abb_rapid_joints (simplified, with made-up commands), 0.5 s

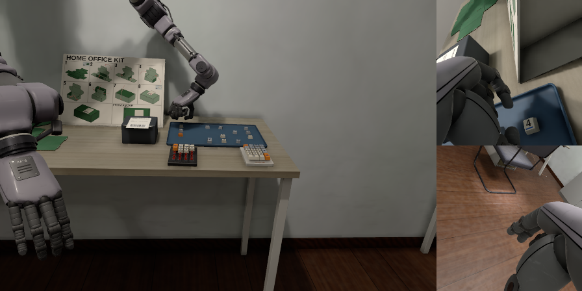R joints 22 -13 63 -16 -49 8, 611 -158 93, 0 0 -100, 100 0 0, 96, tips 15 -12 123, 26 105 124, 5 106 125, -16 106 122, -40 102 103. L joints -29 54 81 90 -80 -135, 131 527 38, 1 0 -100, 40 92 0, 12, tips 15 -27 109, 23 -65 110, 5 -43 74, -11 -40 66, -27 -38 59. Torso joints 612. Base. Camera 1139 -298 460, -64 67 -38, 70 71 6
T_ROB_R: MoveAbsJ [22.5,-12.6,62.7,-16.2,-49.0,7.6], v10, fine, tool0;
T_ROB_R: g_MoveTo 96.0;
T_ROB_R: Set_thumb [15.0,-12.0,123.1];
T_ROB_R: Set_index [25.9,105.4,124.4];
T_ROB_R: Set_middle [5.0,106.3,125.3];
T_ROB_R: Set_ring [-16.1,106.2,121.7];
T_ROB_R: Set_little [-39.7,102.0,103.2];
T_ROB_L: MoveAbsJ [-28.6,54.3,80.9,90.0,-79.9,-134.9], v10, fine, tool0;
T_ROB_L: g_MoveTo 11.7;
T_ROB_L: Set_thumb [15.5,-27.5,108.7];
T_ROB_L: Set_index [22.5,-65.2,109.8];
T_ROB_L: Set_middle [5.0,-43.1,74.3];
T_ROB_L: Set_ring [-11.3,-40.1,66.0];
T_ROB_L: Set_little [-27.1,-37.9,59.5];
Set_torso [612.3];
Set_base [0.0,0.0,0.0];

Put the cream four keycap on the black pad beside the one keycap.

T_ROB_L: MoveAbsJ [-25.3,50.7,76.5,84.9,-83.1,-138.9], v50, fine, tool0;
T_ROB_L: g_MoveTo 12.3;
T_ROB_L: Set_thumb [15.4,-27.1,108.6];
T_ROB_L: Set_index [22.4,-65.9,109.8];
T_ROB_L: Set_middle [5.0,-43.2,73.6];
T_ROB_L: Set_ring [-11.4,-40.1,66.1];
